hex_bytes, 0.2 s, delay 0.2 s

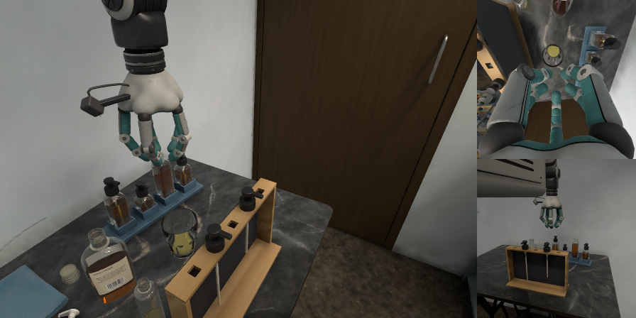R -146 251 432, -1 100 0, 2 0 100, 33, tips 0 -24 147, 23 -8 146, 15 20 146, -14 20 146, -23 -8 146. Base. Camera 518, 0 53 85, 100 0 0

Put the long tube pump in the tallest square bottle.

5CE6A18097FE7F4674C99800800800800800800800800800800800800800800800800800800
